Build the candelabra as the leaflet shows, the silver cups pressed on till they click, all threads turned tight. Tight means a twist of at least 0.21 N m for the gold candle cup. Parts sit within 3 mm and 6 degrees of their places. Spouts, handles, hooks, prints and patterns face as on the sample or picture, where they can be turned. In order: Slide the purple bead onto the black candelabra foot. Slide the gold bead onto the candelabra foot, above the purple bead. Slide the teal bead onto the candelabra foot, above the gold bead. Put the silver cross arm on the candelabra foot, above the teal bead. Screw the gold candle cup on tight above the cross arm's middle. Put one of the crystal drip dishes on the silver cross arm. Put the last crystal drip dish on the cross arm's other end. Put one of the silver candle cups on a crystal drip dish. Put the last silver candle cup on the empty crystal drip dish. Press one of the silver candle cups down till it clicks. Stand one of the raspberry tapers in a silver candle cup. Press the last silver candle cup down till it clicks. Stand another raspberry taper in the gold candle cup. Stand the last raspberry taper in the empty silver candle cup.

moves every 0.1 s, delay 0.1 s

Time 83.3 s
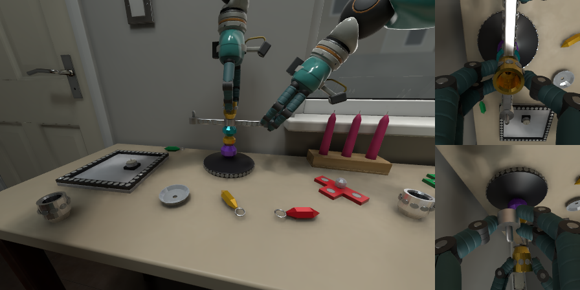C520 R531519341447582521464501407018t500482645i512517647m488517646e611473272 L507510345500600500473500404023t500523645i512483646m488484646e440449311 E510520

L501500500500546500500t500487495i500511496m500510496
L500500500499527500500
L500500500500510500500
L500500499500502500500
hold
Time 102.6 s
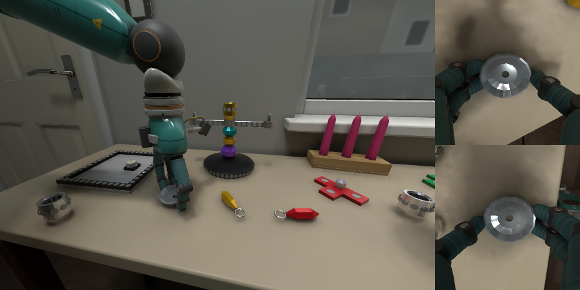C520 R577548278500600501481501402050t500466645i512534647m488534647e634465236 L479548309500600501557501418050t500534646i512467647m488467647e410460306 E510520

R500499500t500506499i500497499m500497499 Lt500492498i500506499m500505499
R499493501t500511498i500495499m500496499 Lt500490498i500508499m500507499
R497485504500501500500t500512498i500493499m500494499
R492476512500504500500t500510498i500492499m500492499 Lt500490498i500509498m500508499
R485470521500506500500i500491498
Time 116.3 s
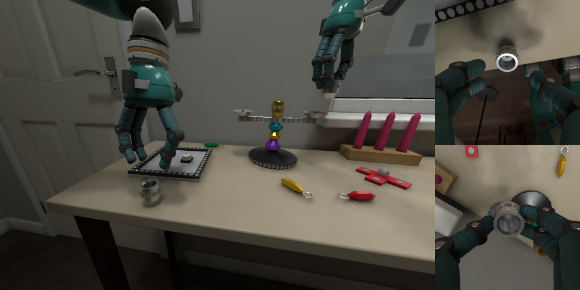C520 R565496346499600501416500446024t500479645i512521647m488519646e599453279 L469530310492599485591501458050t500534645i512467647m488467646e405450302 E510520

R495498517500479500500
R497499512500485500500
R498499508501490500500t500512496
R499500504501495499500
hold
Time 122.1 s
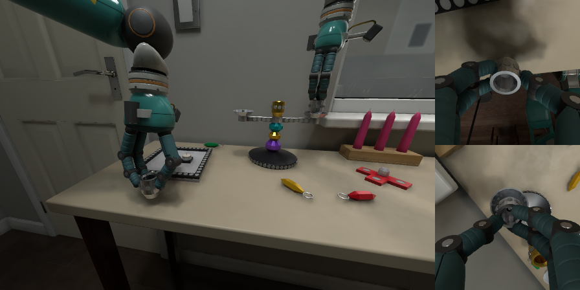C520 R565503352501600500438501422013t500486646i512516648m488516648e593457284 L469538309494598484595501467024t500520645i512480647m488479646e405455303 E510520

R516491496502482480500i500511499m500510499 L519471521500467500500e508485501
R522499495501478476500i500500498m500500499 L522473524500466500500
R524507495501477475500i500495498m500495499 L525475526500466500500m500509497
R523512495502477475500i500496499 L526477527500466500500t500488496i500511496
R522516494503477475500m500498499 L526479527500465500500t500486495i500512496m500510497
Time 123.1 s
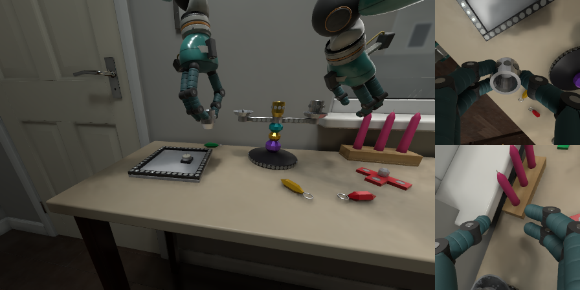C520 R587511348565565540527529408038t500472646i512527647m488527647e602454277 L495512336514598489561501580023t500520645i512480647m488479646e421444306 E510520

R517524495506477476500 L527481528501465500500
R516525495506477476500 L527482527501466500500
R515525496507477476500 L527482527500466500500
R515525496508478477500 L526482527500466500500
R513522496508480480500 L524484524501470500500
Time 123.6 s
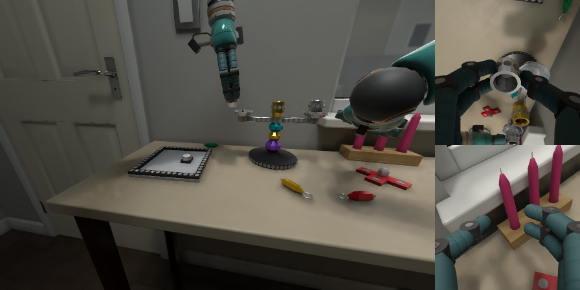C520 R596523347562528573572515433038t500472646i512527647m488527647e609461273 L509502351517598499501501600023t500520645i512480647m488479646e437440308 E510520

R510519497507483483500 L520486520501475500500
R507513498505488488500 L514490515500482500500
R504508499503492492500e504510496 L509494510500488500500
R502504500501496496500e504507496 L504498505500494500500
Re501503499
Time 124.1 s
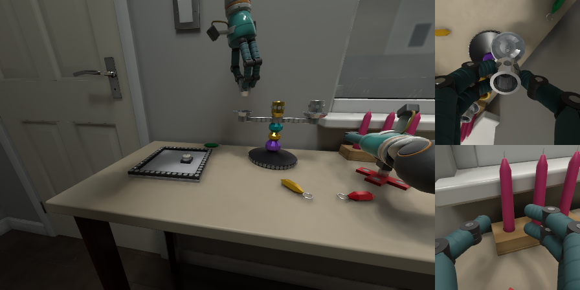C520 R600531346547507588588501452038t500472646i512527647m488527647e613469270 L518497359516599505465501594023t500520645i512480647m488479646e452440307 E510520

hold
L500500500501500500500
hold
hold
R503500507t500505500i500495500m500496500 L499508500499500501500t500484494i500514495m500512496
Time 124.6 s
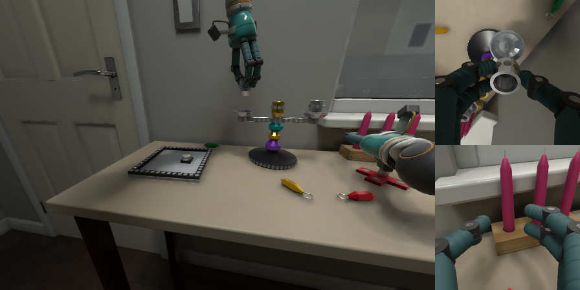C520 R600531346547507588588501453038t500472646i512527647m488527647e613469270 L518497359516598506465500594023t500520645i512480647m488479646e452439307 E510520

R507500514501500499500m500495500 L498517500t500482493i500515495m500514495
R510500520t500505500i500494500 L498521500498500501500i500516495
R512501522t500505500i500494500m500495500 L498518500
R510500518t500505500i500494500m500495500 L499513500
R507501512t500505500i500494500m500495500 L499508500
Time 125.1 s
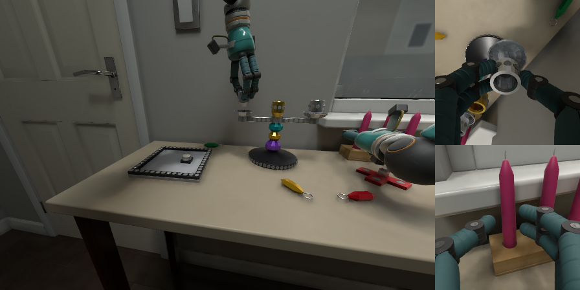C520 R605530355547506588588500453025t500478646i512520647m488521647e612470271 L517505359515599504465502594023t500520645i512480647m488480646e452443308 E510520

R503501506t500505500i500494500m500495500 L500506500
Rt500505500i500494500m500495500 L500505500
R500500500t500505500i500494500m500495500
Rt500500499i500499499m500498500 L500501500
Rt500508497i500493497m500495498
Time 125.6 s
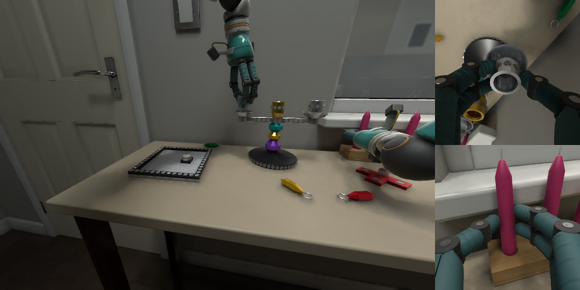C520 R606531357547506588588500453014t500483646i512514648m488515647e612470272 L517507359515599504465502594023t500520645i512480647m488480646e452444309 E510520

Rt500516492i500487494m500489495
Rt500523489i500483492m500484493 Lt500486495i500512496m500510497
Rt500521490 L500502500t500495499i500504499m500504499
Ri500483493 L500504500t500501500i500499500m500499500
L500504500t500502500i500498500m500498500
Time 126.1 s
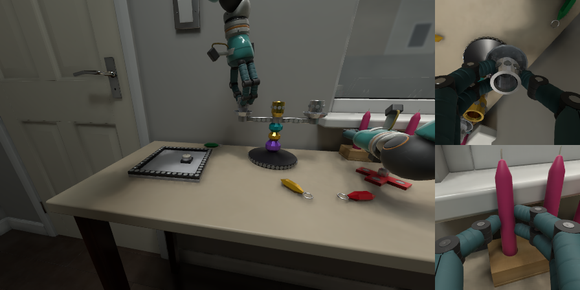C520 R606531357547506588588500453012t500485645i512514646m488514646e612470272 L517508359515599504465502594024t500521645i512480647m488479646e452444309 E510520

L500501500500500501500t500503500i500497500m500497500
L501494500499500504500
L502487501498501507500t500495500i500505500m500503501
L502485501497501509500t500490500i500507500m500511501
L502488501497500510500t500494500i500506500
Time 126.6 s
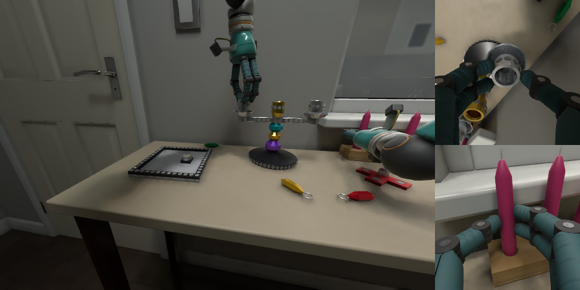C520 R606531357547506588588500453012t500485645i512514647m488514646e612470272 L517505360508600502465501594026t500522646i512479647m488478647e456445308 E510520

L501493500499500507500t500497499i500503499m500501499
L500497500500500503500t500492498i500508498m500504498
L499500500t500496500i500504500m500503500
Lt500495498i500504499m500506499
L500502500t500489495i500509497m500512496
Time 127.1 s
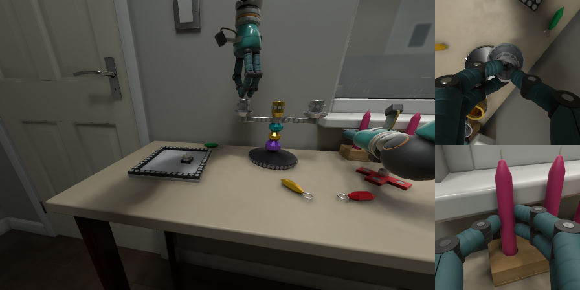C520 R606531357547506588588500453012t500485645i512514647m488514646e612470272 L517503360500600500465500594008t500512645i512487646m488487646e466446306 E510520

Lt500501501i500501500m500501500
hold
Li500496502
hold
hold
L500502500
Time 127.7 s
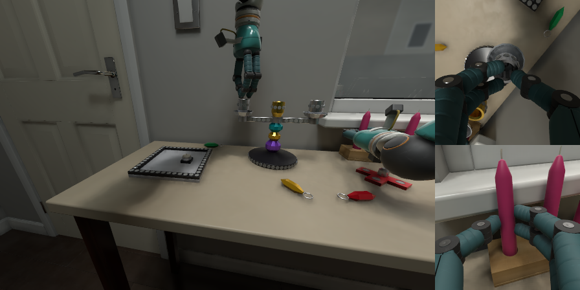C520 R606531357547506588588500453012t500485645i512514647m488514646e612470271 L517503360500600500465500594007t500512646i512488646m488489646e466446306 E510520

L500505500
L500507500
L500508500
L500510501m500499501
L500513501m500498501
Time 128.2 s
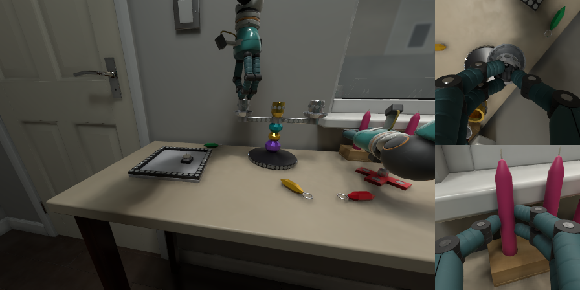C520 R606531357547506588588500453012t500485645i512514647m488514646e612470272 L517504360500600500465500594007t500513646i512489646m488490646e465446306 E510520

L500516501
L500517501i500498502m500497502
L500517501m500496502
Li500497503
Lm500496503
Li500496503m500495503
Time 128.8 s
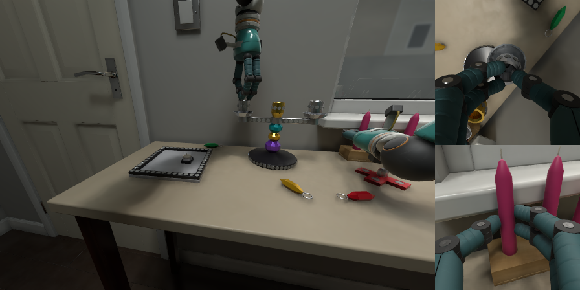C519 R606531357547506588588500453012t500485645i512514647m488514646e612471272 L517505360501600500465500594007t500513646i512489645m488490645e465447307 E510520

hold
R501500501500497500500 L500512502i500496504
R502500500501491500500 L500505502i500495504m500494504
R502500499502487500500 L499498501t500509499i500485503m500483503
R502499498502486499500e516500483 L497493499t500517500i500475502m500474502
R502497498502486499500e518502480 L489492496t500515500i500474501m500474500
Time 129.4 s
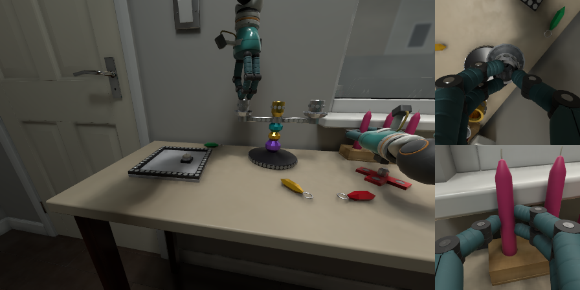C520 R606530356537504593593501463012t500485645i512514647m488514646e615469269 L517504360500600500465500594011t500515646i512486647m488486647e465446306 E510520

R503494498501486500500 L476495493i500491498m500491498
R502491499500488500500 L464502490t500503500i500502498m500503498
R500487500 L456506488i500506498m500507499
R499485500 L453510486
R497482500 L454511485i500502500
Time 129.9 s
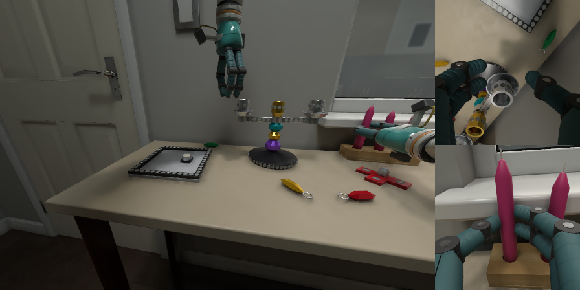C520 R607526356518502598598500482012t500485645i512514647m488514646e622467260 L503503356500600500465500594043t500529646i512470647m488469647e446439307 E510520

R492475501 L459510487
R483468501499500500500 L465509489i500501500
R474460502 L473507492
R467457502499500500500 L481505494
R463457502498500500500 L489503497
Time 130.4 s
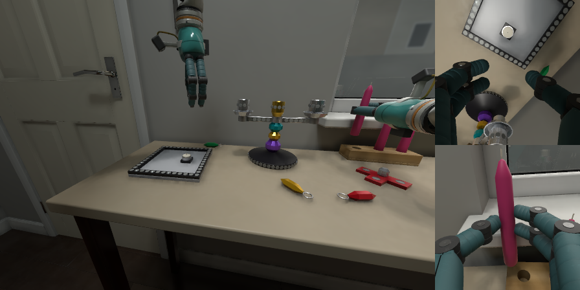C520 R600511356517503598598500483011t500485645i512514647m488514646e623458257 L483508349500600500465500594041t500529646i512471647m488472647e424437305 E510520

R461459502 L496502499
R459461502499500500500
R457464502e483479514
R455467501e476474518
R453469501500499500500e473476519
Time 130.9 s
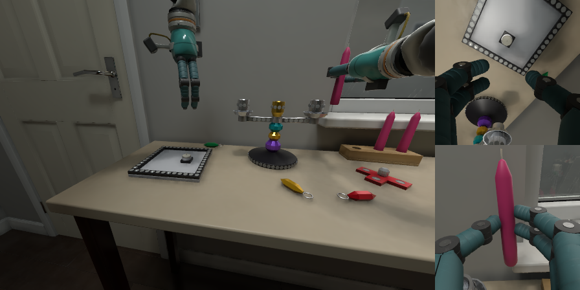C520 R578490357517506598598500483011t500485645i512514647m488514646e617446261 L480509348500600500465500594041t500529646i512472646m488472647e421437304 E510520

R451474500500497500500e474483518
R449477501500494500500t500519491m500484493
R448483500500492500500
R446488501500491500500
R445495501500491500500
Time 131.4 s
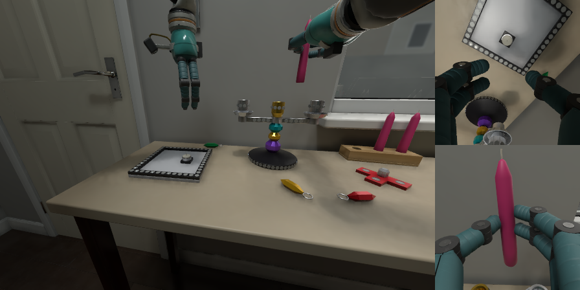C520 R551476357510506599600500490012t500485645i512514647m488514646e604437270 L480509348500600500465500594041t500529646i512472646m488472647e422437304 E510520

R445502501500491500500
R450508500500492500500
R457512500500493500500e472505517
R468513500500494500500
R479511500500496500500
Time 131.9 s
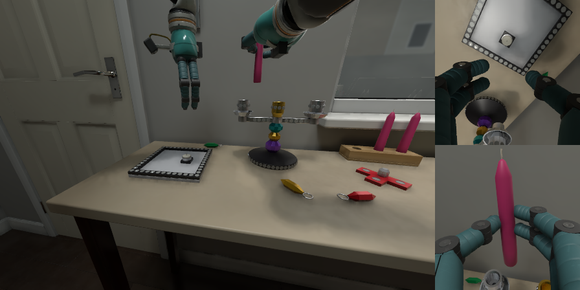C520 R524478357495506600600499505011t500485645i512514647m488514646e588438280 L480509349500600500465500594041t500529646i512472646m488472647e422437304 E510520

R489507500500498500500
hold
hold
R500500500
hold
R500503500
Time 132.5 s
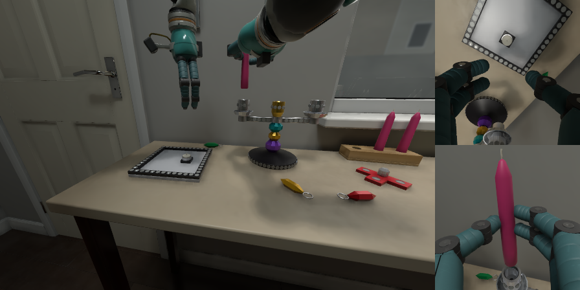C520 R517481357491506599600499509011t500485645i512514647m488514646e584440283 L480508349500600500465500594041t500529646i512472646m488472647e422437304 E510520

R500509501498500501500
R501514501
R501514501498500501500
R500512501
R500509501
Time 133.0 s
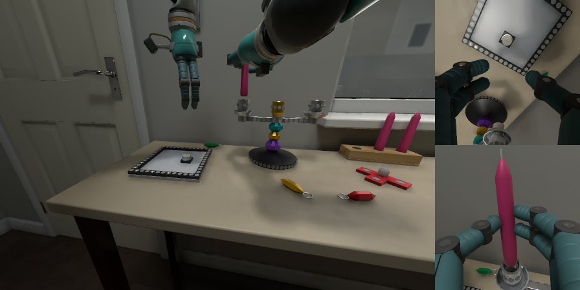C520 R518486357491509599600501509011t500485645i512514647m488514646e584442284 L480509348500600500465500594041t500529646i512472646m488472647e422437304 E510520

R500507500
R500505500
R500504500
hold
hold
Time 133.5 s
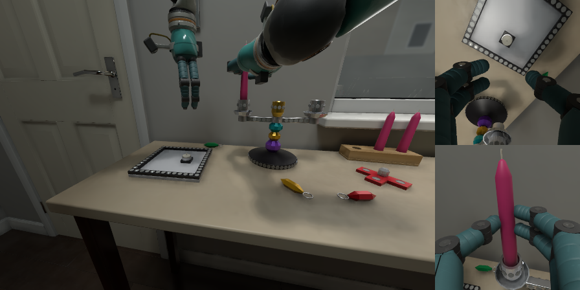C520 R517489357491509599600501509011t500485645i512513647m488514646e584445285 L480508348500600500465500594041t500529646i512472646m488472647e422437304 E510520

hold
R500501500t500525487i500479490m500479489
R500504500t500526486i500477489m500478489
R500506500
R500508500 L500500500
R500510500
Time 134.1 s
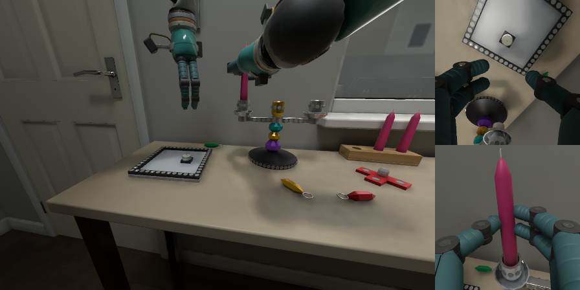C520 R518490358491508599600501509011t500485645i512513646m488514646e584445285 L480508349500600500465500594041t500529646i512472646m488472647e422437304 E510520

R500511500
R500511500
R500511500
R500512500
R500512500
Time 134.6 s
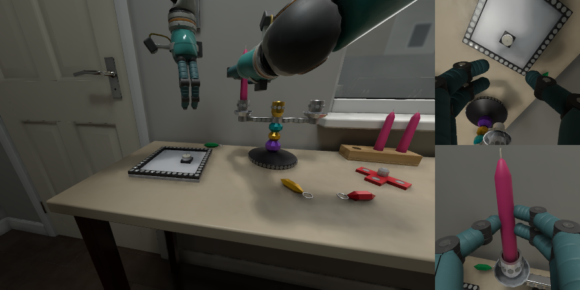C520 R517492358491507599600501509011t500485645i512513646m488514646e583447286 L480508348500600500465500594041t500529646i512472646m488472647e422437304 E510520

R500512500
R500511500
R500510499
R500500500499500500500
hold
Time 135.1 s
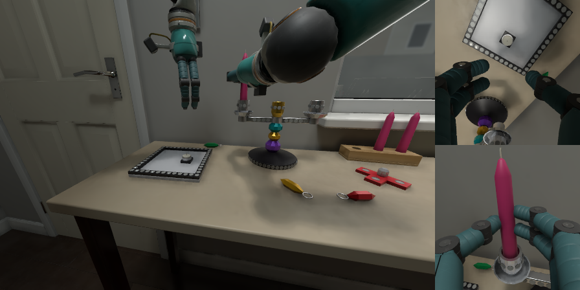C520 R517494358491507599600501509011t500485645i512513646m488514646e583449286 L480508348500600500465500594041t500529646i512472646m488472647e422437304 E510520

hold
hold
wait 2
R500501499499500500500t500515494i500487495m500487495
Rt500501500i500499500m500499500
Rt500499500i500501500m500501500
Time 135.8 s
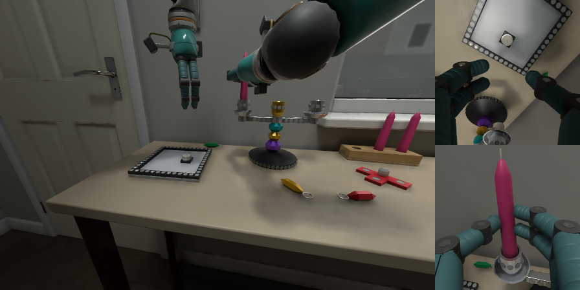C520 R518494357491508599600501509012t500485645i512513647m488514646e583448286 L480508348500600500465500594041t500529646i512472646m488472647e422437304 E510520

R500501500t500498500i500502500m500502500
Rt500497499i500503499m500503499
R501500498t500495500i500506500m500505500
R501499491t500495500i500506500m500505500
R502498484t500496500i500505500
R506498482t500493500i500507500m500507500
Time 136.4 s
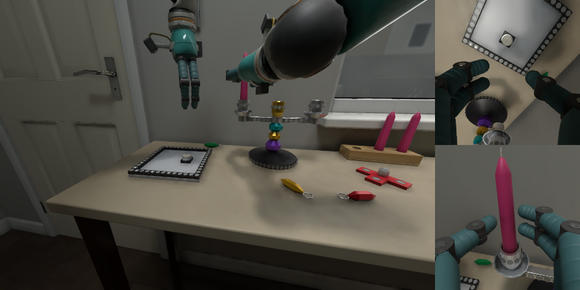C520 R518494355491509599600501509025t500479645i512521647m488520646e583448286 L480508348500600500465500594041t500529646i512472646m488472647e422437304 E510520

R513498484500501500500
R526500486500503500500
R539502487500504500500
R549505488500505500500
R553507489501505500500
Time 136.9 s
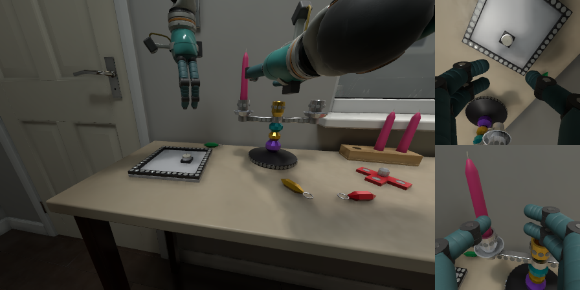C520 R531494347495509599600501504037t500472645i512527647m488526646e592446281 L480508348500600500465500594041t500529646i512472646m488472647e422437304 E510520

R554510489501505500500
R553513490500505500500
R552515491500505500500e528505476
R552517492500505499500
R552519492500506499500
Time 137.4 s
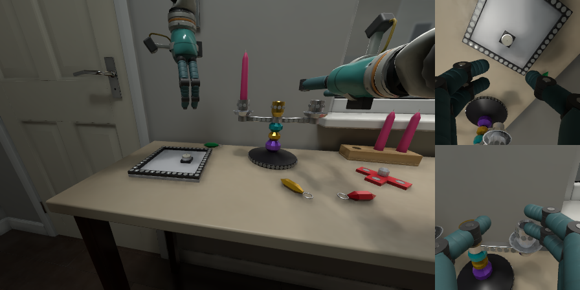C520 R560501342505508600600501495037t500472645i512527647m488527646e611448269 L480508348500600500465500594041t500529646i512472646m488472647e421437304 E510520

R552520492500506500500e527515473
R550522493501505500500e526518472
R550523494501505500500e523519472 Le498502500
R549525495500505500500e518518475
R549525496500505500500e512514481
